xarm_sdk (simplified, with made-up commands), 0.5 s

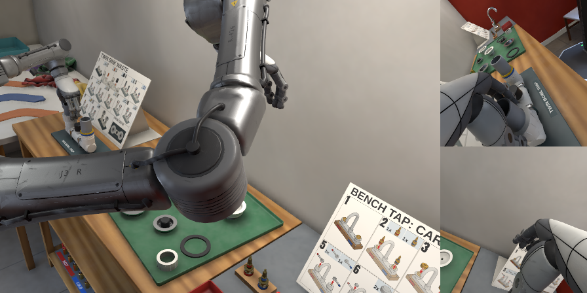R 667 -140 490, 0 0 -100, 100 0 0, 104, tips 9 -10 133, 25 112 135, 7 113 135, -11 113 131. L 405 747 110, 1 0 -100, -32 95 -1, 49, tips 13 -18 134, 26 -83 135, 7 -82 135, -11 -47 60. Base. Camera 239 -785 843, 42 75 -51, 88 -46 5
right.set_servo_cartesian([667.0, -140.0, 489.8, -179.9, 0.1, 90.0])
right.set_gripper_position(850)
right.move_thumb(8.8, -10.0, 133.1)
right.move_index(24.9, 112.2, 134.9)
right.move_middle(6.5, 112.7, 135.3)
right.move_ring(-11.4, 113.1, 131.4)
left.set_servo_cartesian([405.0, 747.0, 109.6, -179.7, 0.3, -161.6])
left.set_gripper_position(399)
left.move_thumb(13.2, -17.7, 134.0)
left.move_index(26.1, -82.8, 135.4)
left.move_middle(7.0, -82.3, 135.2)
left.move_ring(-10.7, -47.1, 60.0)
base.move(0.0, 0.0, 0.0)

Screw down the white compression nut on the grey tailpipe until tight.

right.set_servo_cartesian([667.6, -140.1, 489.4, -179.9, 0.0, 90.0])
left.set_servo_cartesian([404.7, 745.7, 109.7, -179.6, 0.3, -161.6])
left.set_gripper_position(277)
left.move_thumb(12.2, -29.6, 132.0)
left.move_index(24.9, -72.2, 133.5)
left.move_middle(6.8, -74.0, 133.1)
left.move_ring(-10.7, -46.5, 60.2)
